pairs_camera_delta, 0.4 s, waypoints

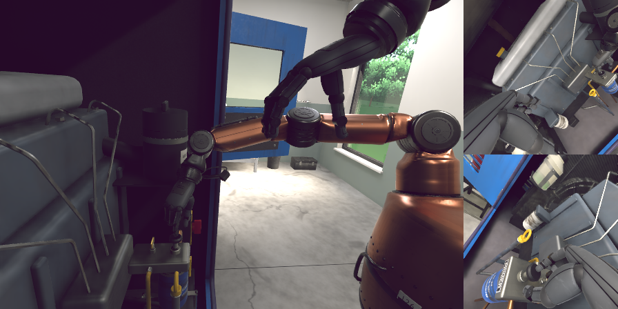R -127 182 608, -8 95 29, -37 24 -90, 17, tips 12 19 104, 12 61 107, 6 36 62, -9 34 56. L 95 -32 310, -8 95 29, 99 3 15, 81, tips 13 10 103, 18 -89 104, 3 -89 105, -11 -90 102. Camera 1371, 8 -95 -29

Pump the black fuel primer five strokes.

R: position x=-2 y=+18 z=+5 rotation rx=+0.4 ry=+0.1 rz=+0.0 grip=-1 thumb thumb_x=+0 thumb_y=-1 thumb_z=+0 index index_x=+0 index_y=+0 index_z=-1 middle middle_x=+0 middle_y=+0 middle_z=+0 ring ring_x=+0 ring_y=+0 ring_z=+0 | L: position x=-1 y=+0 z=+0
